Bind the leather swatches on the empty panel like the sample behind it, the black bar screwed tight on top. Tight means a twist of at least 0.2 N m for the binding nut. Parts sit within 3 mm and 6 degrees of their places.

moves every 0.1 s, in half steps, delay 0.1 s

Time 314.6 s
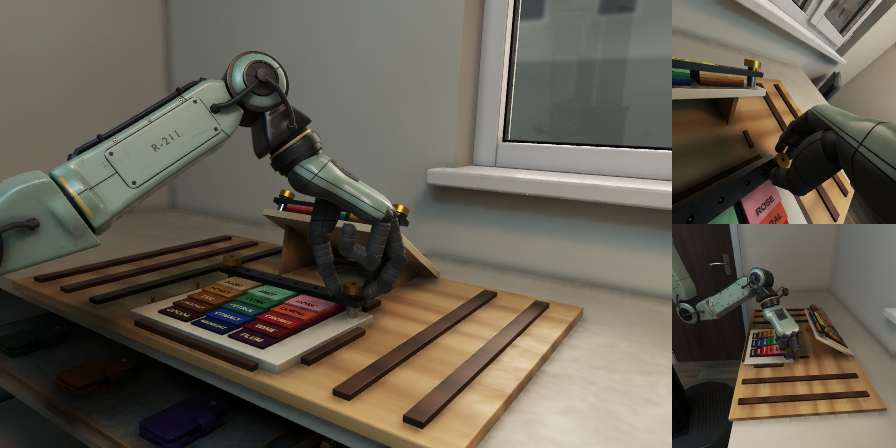C511 R507549416499600500600501502025t520534648i531578650m508579650r487550570e413528367

R500498500501430499500r500499506
R500500500503430500500i500501500
R500500500503428500500
R501498499500428500500
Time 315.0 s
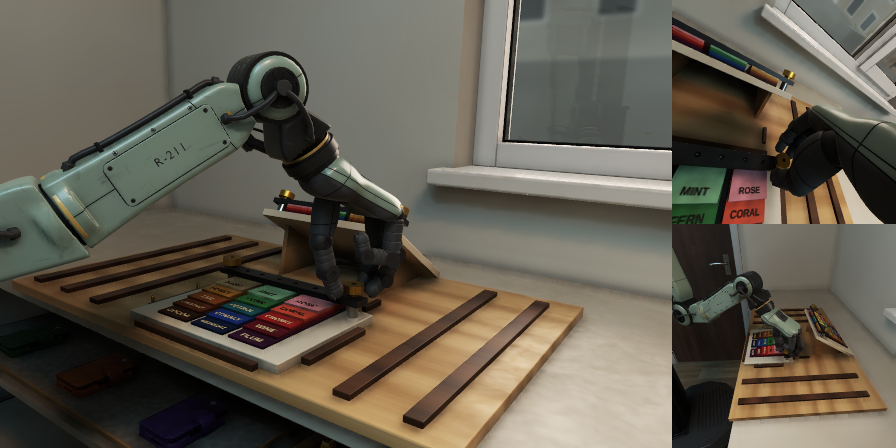C511 R507549416500600500585501553027t520533648i531579650m508580650r487548579e413528363

R501498499500426500500r500500501
R501500501501422501500
R501500501501418501500
R500498500501416501500t500501500i500499500m500499500
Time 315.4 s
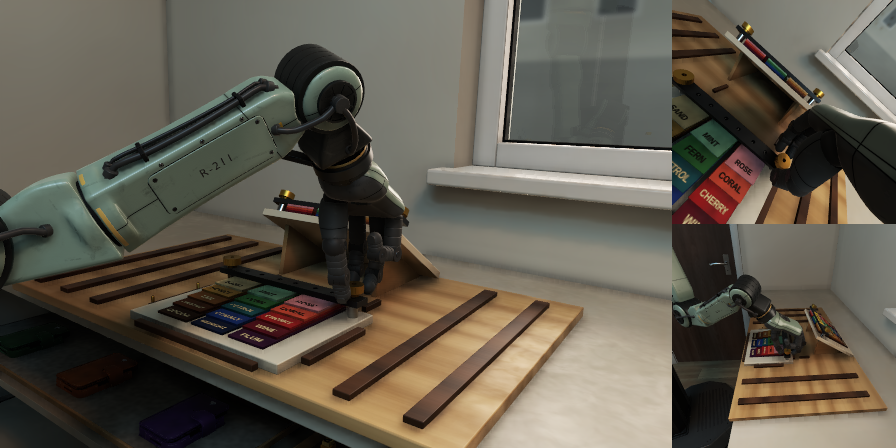C511 R507550416500600499542501591027t520533648i531580650m508580650r487548580e423525363

R500498500501414501500t500504500i500496500m500495500
R500498500501416501500i500501500
R501498499500444503500t500506499i499498500m500497499r500500499
R501498501499480501500t501517495i499493498m500494497r500500497
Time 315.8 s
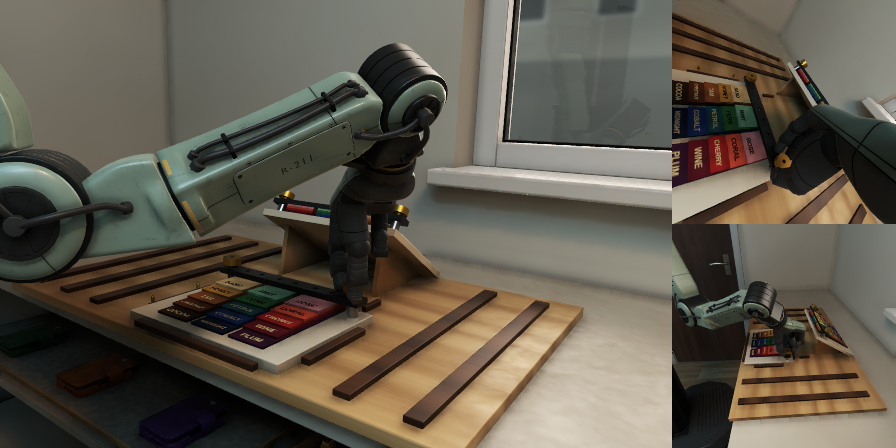C511 R507549416500600500479500598023t520535649i531578650m508576650r487548580e439519365

R499500501500526500500t502527490i498486496m500490495r500500496
R499498501500566500500t502528490i499488496m499489495
R499498501500584500500i499489497m499488495r500500496
R497498503500588500500
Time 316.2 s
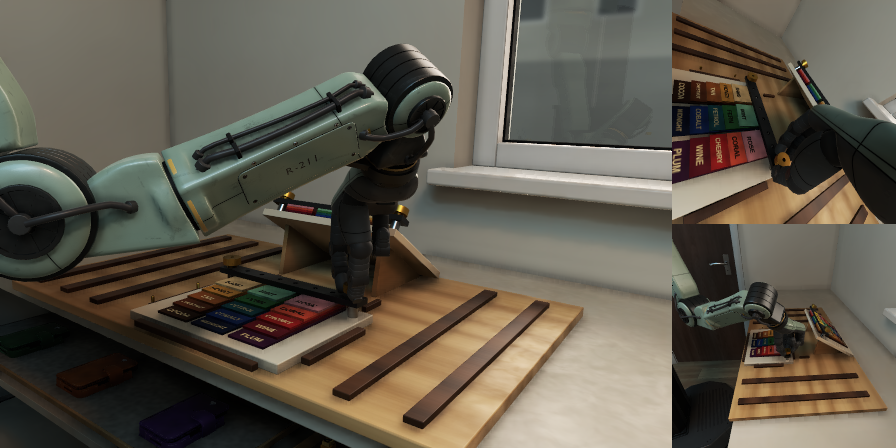C511 R507550416500600500493500600016t520539648i530574649m508575649r487548576e436520364

R499498501500586500500t502524491i498490497r500500497
R500498503501582499500t502521493i498493498m500490497r500501497
R500498503500578497500t502517494i498494498m500493497r500501497
R499498501500576497500t501515495i499495498m501494498r500501497
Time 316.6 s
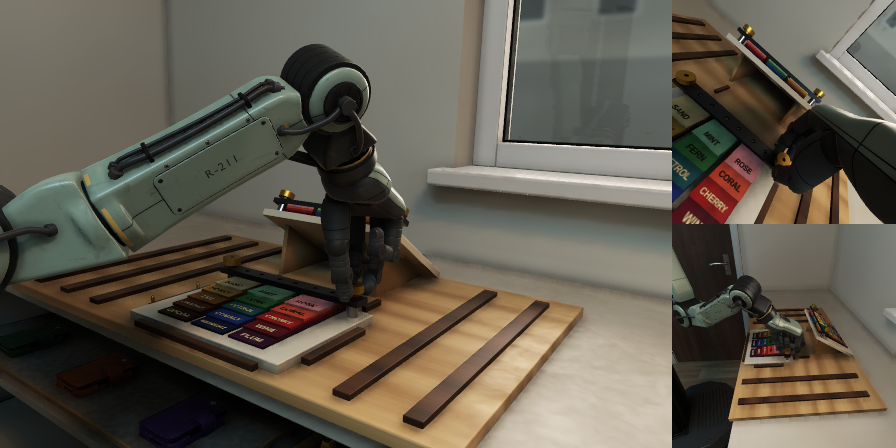C511 R507550416499600500554501584016t520539648i530573649m507574649r487548572e421526362

R501498501500574500500t501512496i499496498m501495498r500501497
R501498501500572500500t501511497i499496499m500494498
R500498500500570497500t501514496i499495498m500493497r500501498
R500498500499570499500t501516495i499494498m499492497r500502499
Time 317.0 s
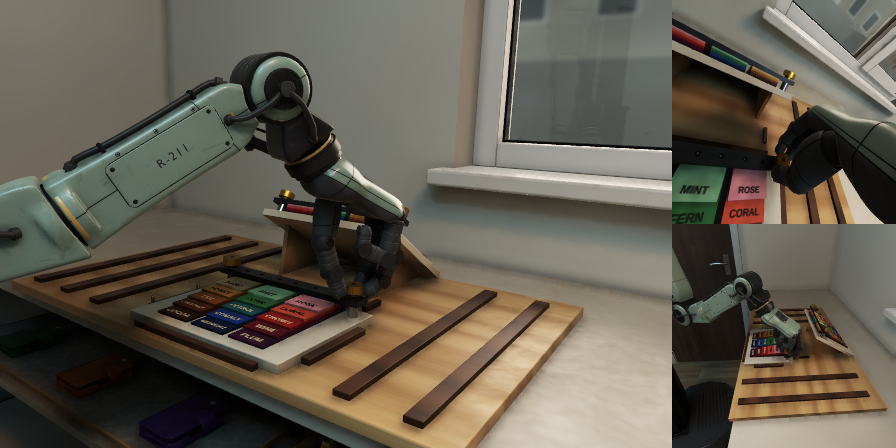C511 R507550416499600500590501543017t520538648i530574649m508575649r487550569e413528363

R500498500499572499500
R500498500499572499500i499493498
R501498499500576500500t501516495m500492497
R501498499500578500500t500511497i499495499m500495498
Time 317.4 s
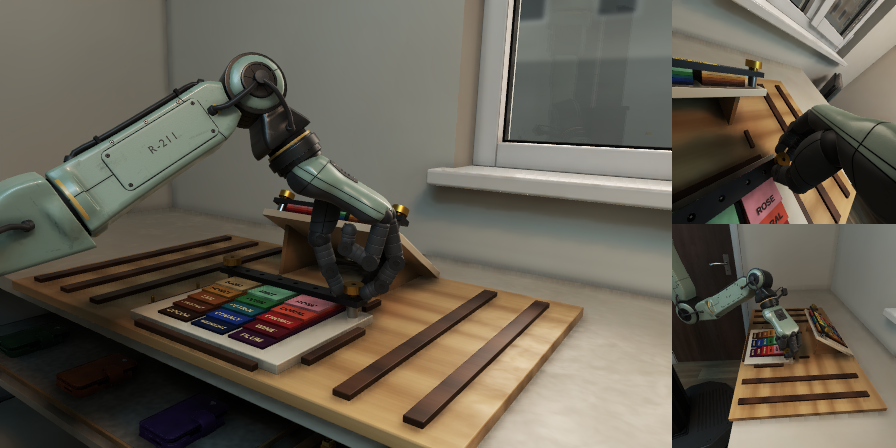C511 R507550416500600500599500490017t520539648i530574649m507575649r487552567e413527368

R500498500499582501500t500503500i500499500m500499500
R500498500499576501500t500499500i500501500m500501500
R500498500499546501500
R500498500500506500500i500501500m500501500
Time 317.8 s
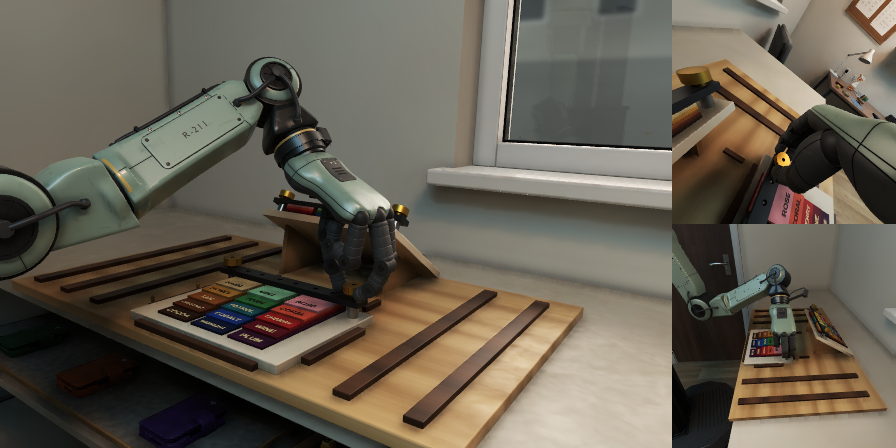C511 R507549416500600501576500435019t520537648i531575649m507576649r487552567e421523378

R499500499500460500500t500500499i500501500
R499500499500428500500t500499500i500502500m500501500
R500500500500418500500t500499500
R500500500500418500500
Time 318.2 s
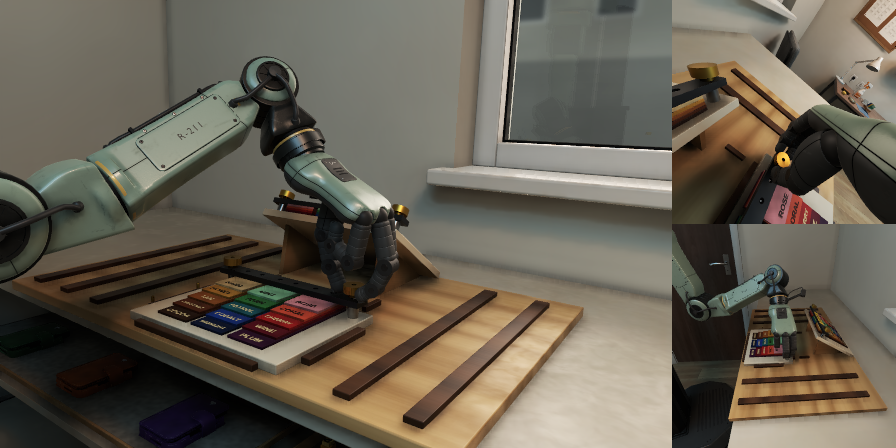C511 R507549416500600500588500453021t520536648i531577649m507577649r487552567e418525374

R500500500501422499500t500499500r500499502
R500500500501426499500i500499500
R499498499501428499500t500499500r500499502
R500498500503428500500t500498500i500500501m500501500r500499505
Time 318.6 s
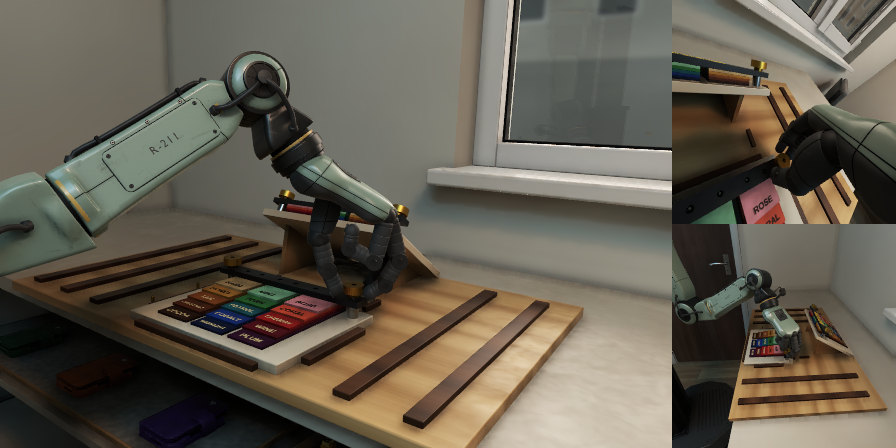C511 R507550416499600499600501510023t520535648i531578649m507578649r487551569e412528366

R500500500503430500500i500501500r500499506
R500500500501428499500i500502500m501501500r500498507
R500500500501428499500m501501500r500499506
R501498499501426501500r500499504
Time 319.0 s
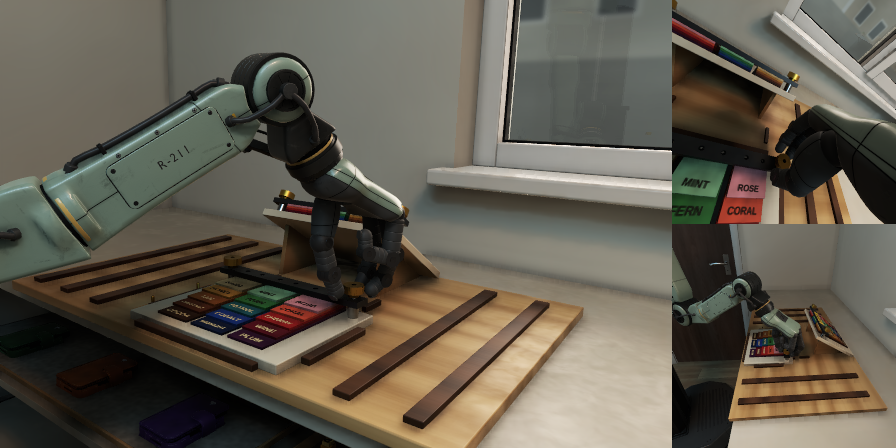C511 R507550416500600500580500560026t520533648i531578649m508579649r487549575e414528362

R501498499501424501500
R501500501501420501500r500500501
R501500501500416500500
R501498499500414500500t499501501i500498501m500497501
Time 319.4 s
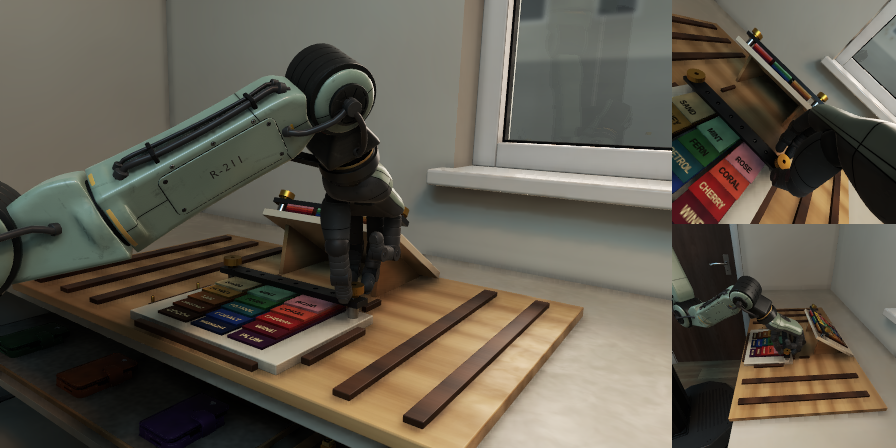C511 R507550416500600500534500594027t520533648i531579649m508579650r487548579e425525363

R500498500500414503500t499498500i500497500m500496500
R500498500500432503500t500502500i500499500m500499500
R501498501501464501500t501514496i499494498m499494497r500500498
R500500500500488500500t502527492i499489496m499489495r500500496
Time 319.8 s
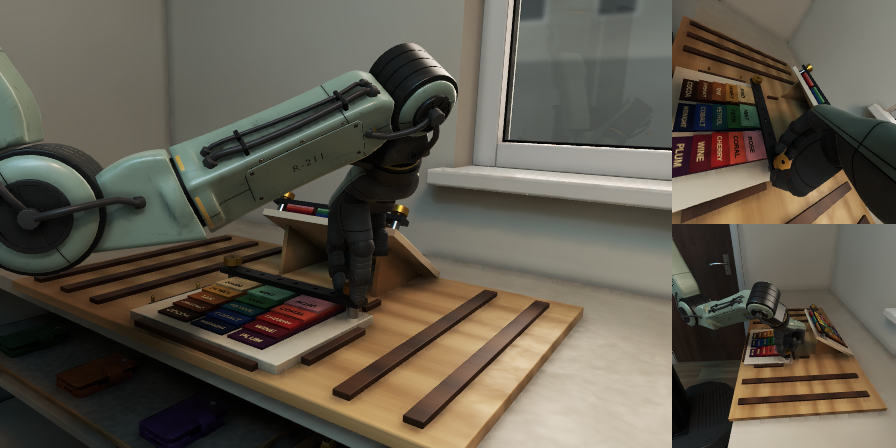C511 R507549416500600500474500597025t519532648i531577650m508576650r487549580e441518366

Rt503535487i498484495m499485493
Ri498487496m499485494r500500496
Rr500500497
R500498503500500500500t503529489i498489496r500500497
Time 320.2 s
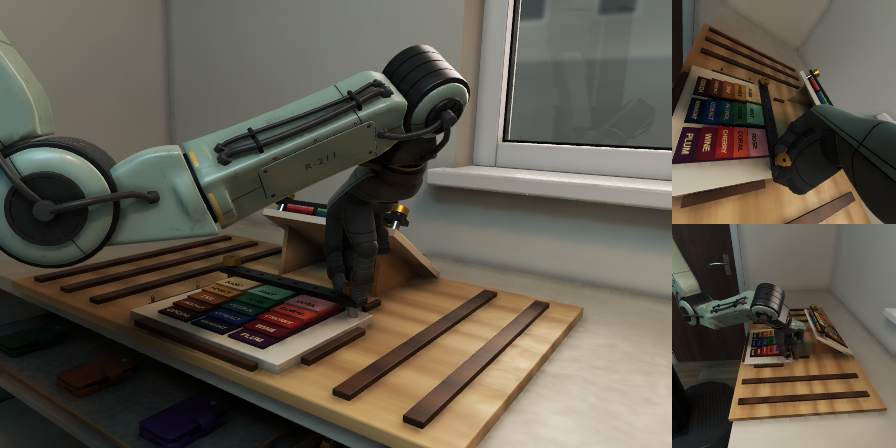C511 R507550416500600500469500595016t520539647i530573648m508575648r487549575e442517366

R500498503500520500500t503525491i499491497m500488495r500501497
R499498504500554500500t502522493i499492498m501489496r500501497
R499498501500578500500t502519494i499494498m501492497r500501497
R499500501500588500500t501516495i499496498m500493497r500501497
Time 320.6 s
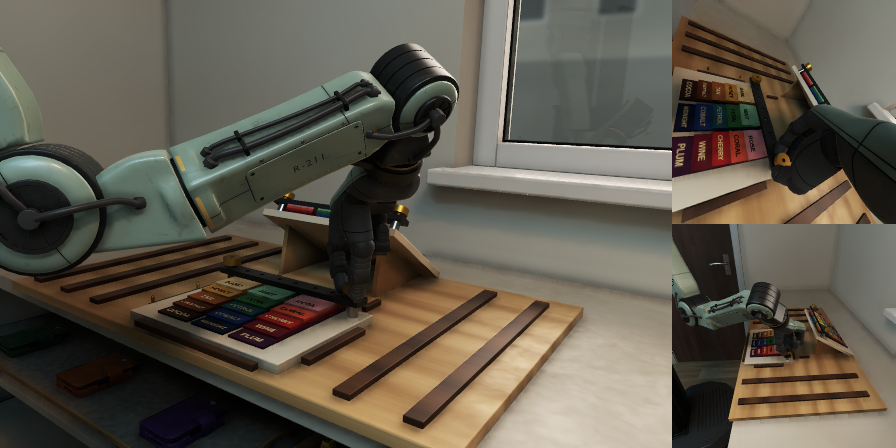C511 R507549416500600500487500599016t520538648i531573649m507574649r487550571e438519365

R499500501500588500500t501513496i499497499m500494498
R499500501501584499500t501511497i499498499m500495498r500501498
R499500501500580497500t501513496i499496499m500492497r500501499
R499498501499576499500t501514496i499495499
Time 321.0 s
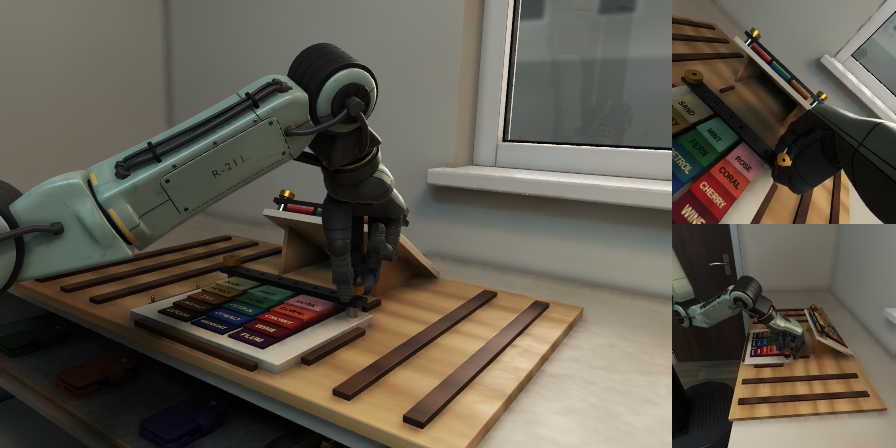C511 R507549416499600500549500587017t520538648i530574649m508575649r487551568e422526362

R500500500500574500500t501516495i499494498m499491496
R500500500501572499500
R500498500500570497500
R500498500499570499500t501517494i499493498m500491496
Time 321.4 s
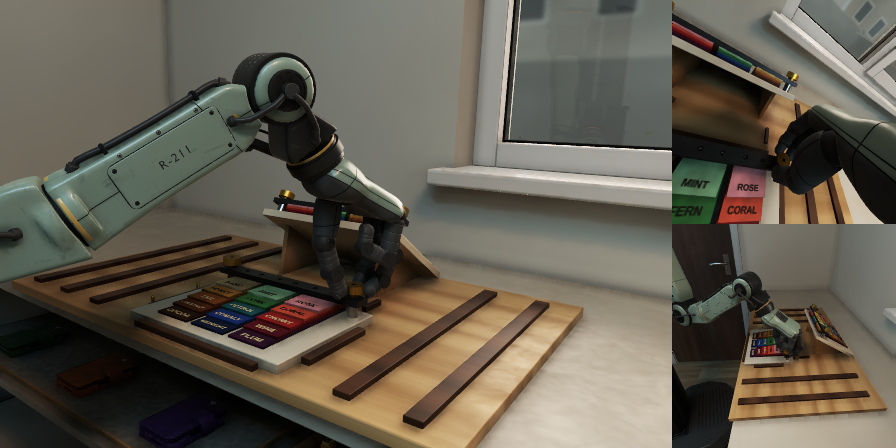C511 R507549416499600501588501548017t520538648i530574649m507575649r487551568e413528363

R500498500499572499500t501518494m500490496
R500498500500572500500t501519494
R501498499500574500500i498492498
R501498499500578500500t501516495i499493498m500491497
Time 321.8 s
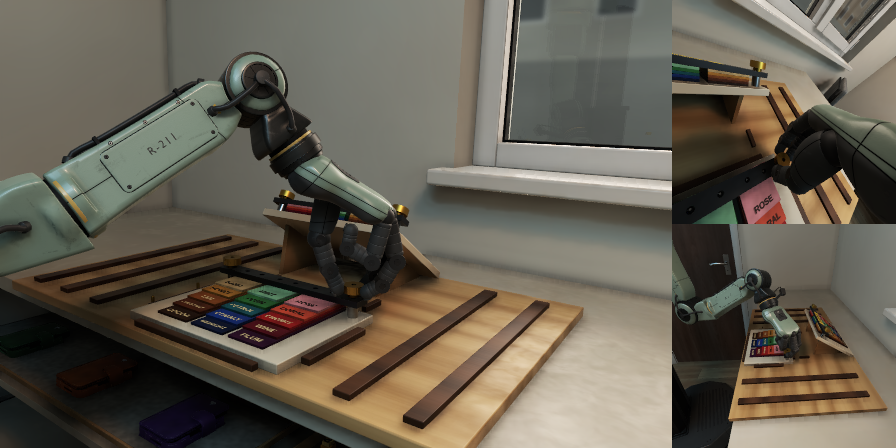C511 R507549416500600501600500495016t520539648i531574649m507575649r487551568e413528367

R500498500499580501500t500507498i500497499m500496499
R500500500499582501500t500499500i500501500m500500499
R500498500497558500500m500501500
R500498500497524500500i500501500
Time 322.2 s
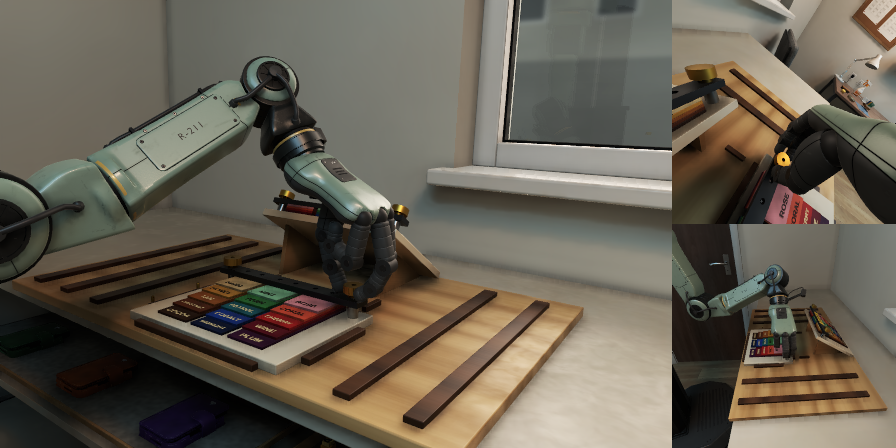C511 R507549416500600501579500438018t520538648i531574649m507575649r487551568e420524377

R500500500500478500500t500499500i500501500m500501500
R499500499501436501500i500501500m500501500
R499498499501420501500
R500498500500418500500
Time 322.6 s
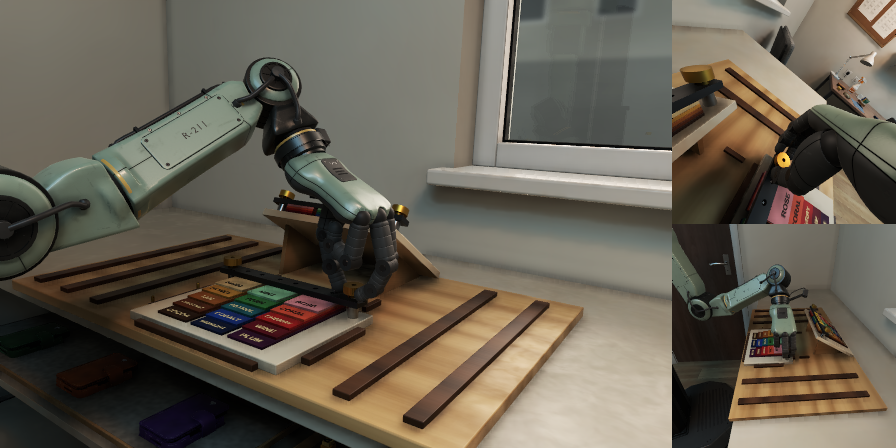C511 R507549416500600500586500448021t520536648i531576649m507577649r487551568e419524376

R500500500501422499500
R500500500501426499500
R500500500501426499500
R500500500501428499500
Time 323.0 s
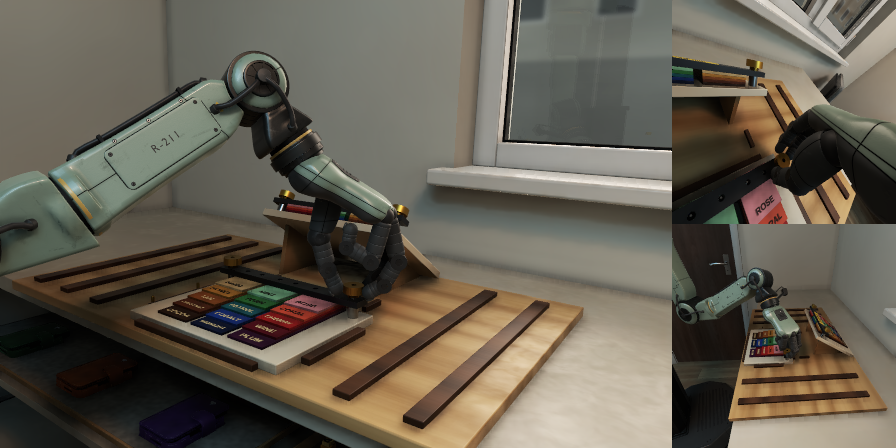C511 R507549416499600499600501504022t520536648i531577649m507577649r487551568e413528366

R500498500503430500500
R500500500503430500500
R501500499503428500500
R501498499500426500500
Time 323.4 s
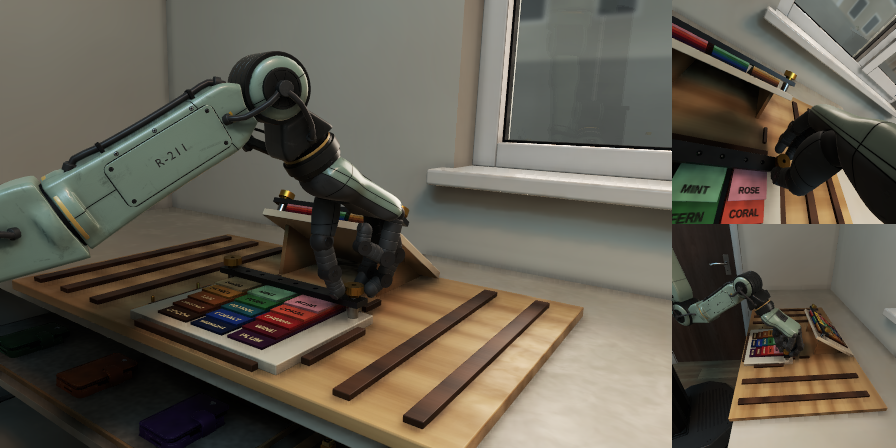C511 R507549416500600500583500555022t520536648i531577649m507577649r487551568e414528363

R501498501500424500500
R501500501501422501500
R503500500501418501500
R503498500501414501500t499499501i500500501m501499501r500497512
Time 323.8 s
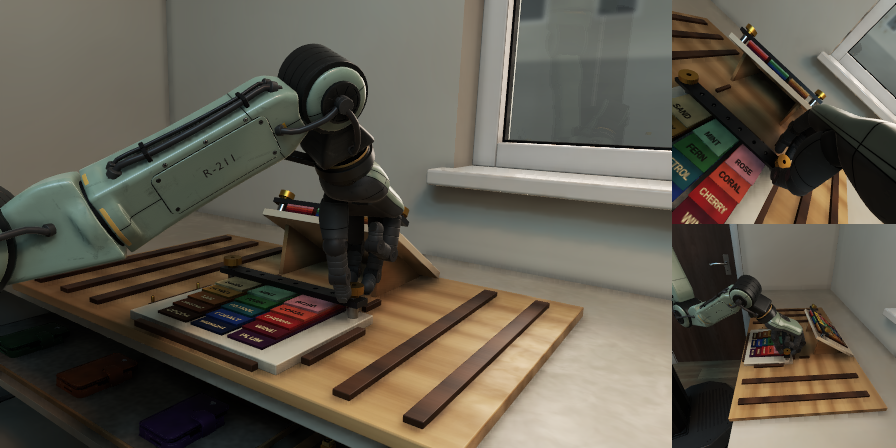C511 R507550416500600499540501592023t520535648i531577649m507577649r487551568e424525363

R501498501501414501500t499500500i500501500m501501500
R501498501501420501500t500510498i499497499m500497499r500498508
R500498500501450501500t502522493i499491497m499492496r500501499
R500498500500488500500t503532488i498486495m499486494r500500496
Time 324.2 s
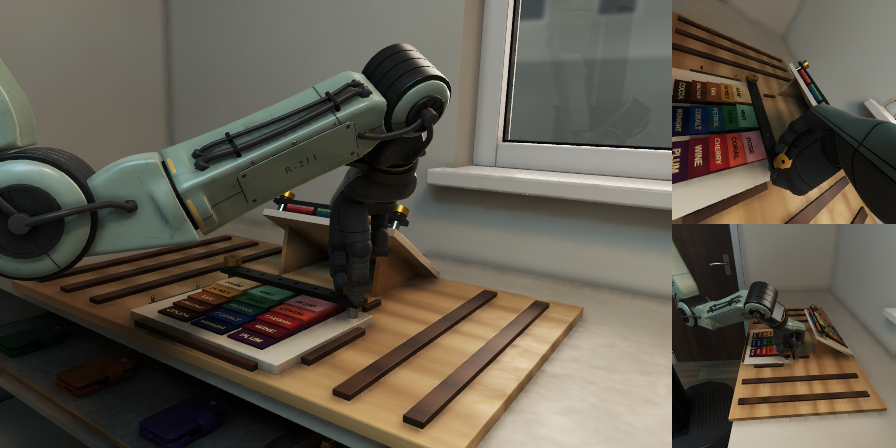C511 R507550416500600500478500598023t520534649i531576649m508577649r487548579e440518366

R499498501500534500500t503531488i498487496m500487495
R497498503500570500500m500487495r500500497
R497498503500586500500r500500497
R499498504500588500500t502527490i498489497m499488495r500500497
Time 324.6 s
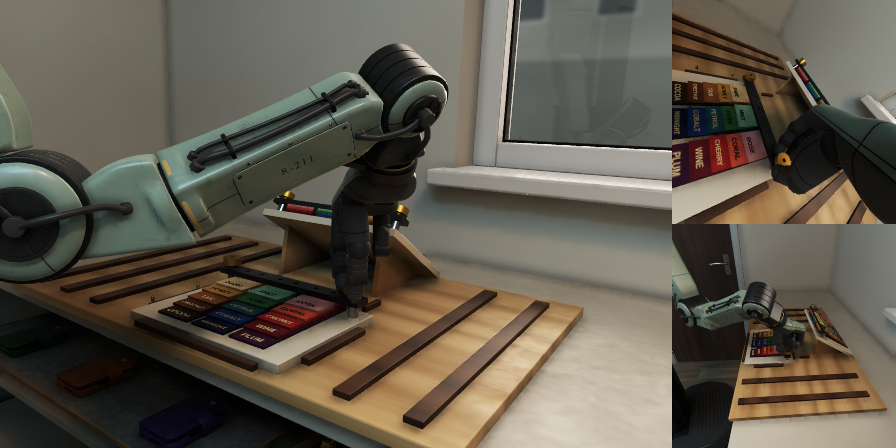C511 R507550416500600500497500600015t520539648i530573649m508575648r487548574e435521364

R500498503500584500500t502523492i499491497m500489496r500501497
R500498503501580499500t501518494i499494498m500492497r500501497
R501498501501578499500t501515495i499495498m500494498r500501497
R500498500501576499500t501512496i499497499m500495498r500501497
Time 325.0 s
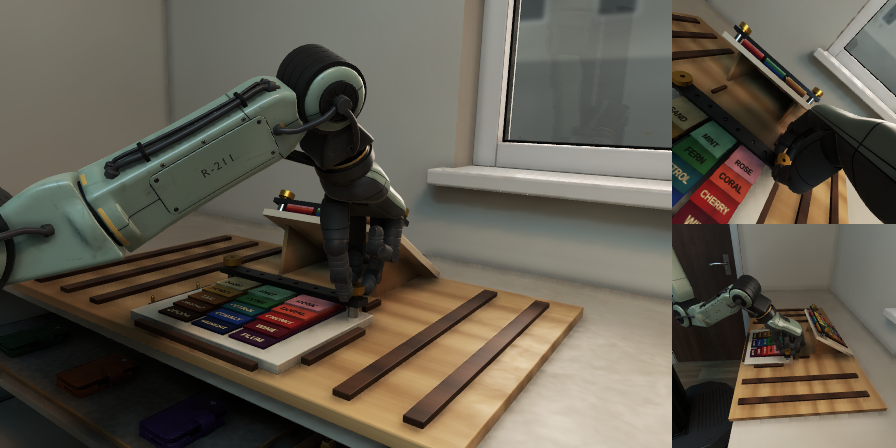C511 R507550416499600500556501583016t520539648i531573649m508575649r487549570e420526362

R500498500499572499500t501511497
R500498500499570499500r500502499
R500498500499570499500t501514496i499494498m500492497
R500498500500570500500
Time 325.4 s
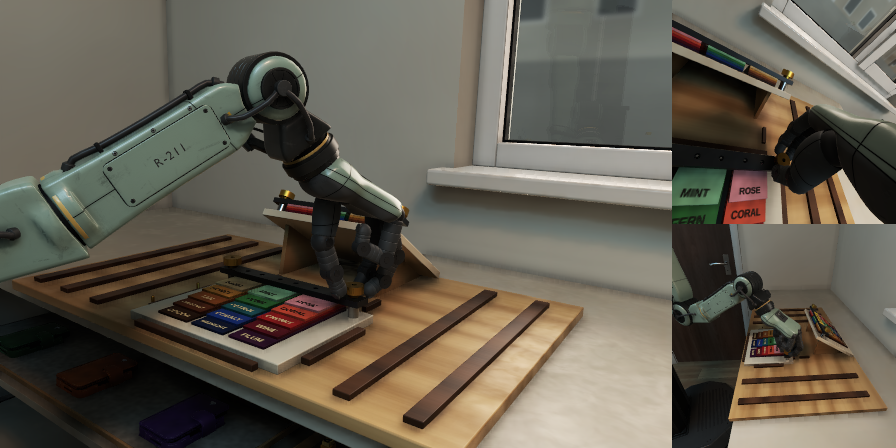C511 R507549416499600500592500540017t520539648i531574649m508576649r487551568e412528363

R500498500500570500500t501516495i498492498m499491497
R500498500499572499500
R500498500499576499500
R500498500499580501500t501508498i499496499m500496499
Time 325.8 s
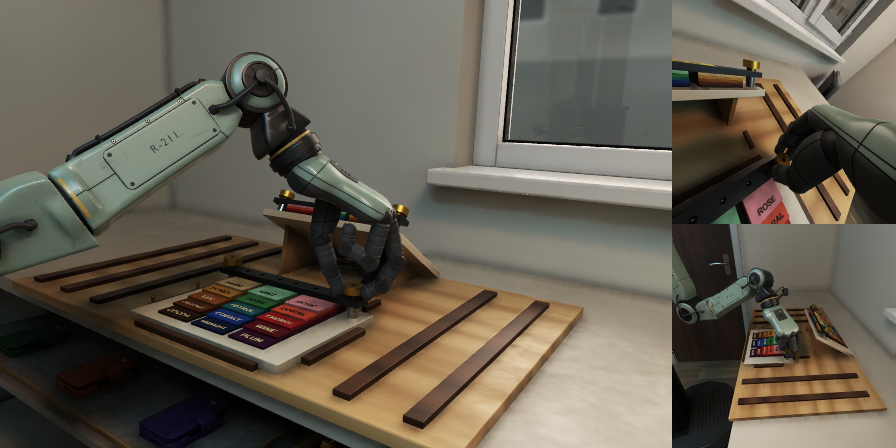C511 R507549416500600501599500487016t520539648i531574649m507575649r487552568e413527368

R500498500499584501500t500501500i501500500m501500500
R499498499500570500500t500499500i500501500m501501500
R499498499500538500500
R499500499499496501500t500499499i500501499m500501499
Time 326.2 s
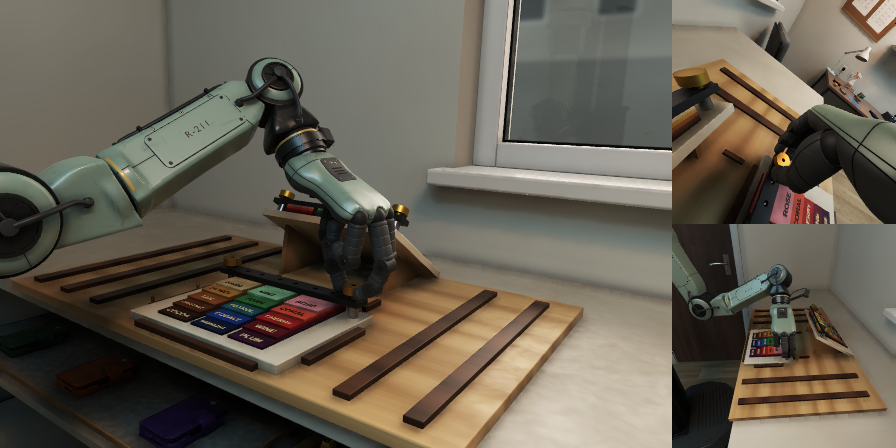C511 R507549416501600501575500434019t520538648i531575650m508577650r487552568e421523379

R500500500499452501500t500499500
R500500500500424500500i500501500m500502500
R499500499500418500500t500499500i500501500
R499500499501420499500
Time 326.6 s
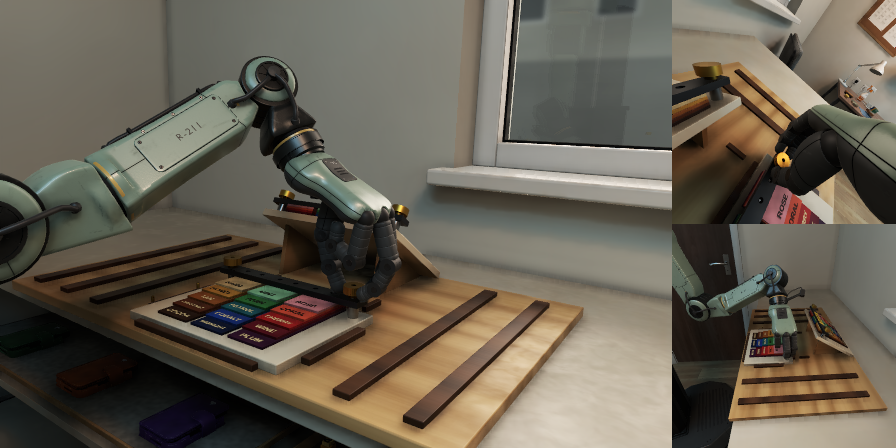C511 R507549416500600500590500456022t520536648i531576649m508578649r487552568e417525374

R500498500503424500500t500498500i500501500r500498505
R501498501501426499500t500497501i500502501r500497508
R500500500501428499500r500497508
R500500500503430500500r500499506
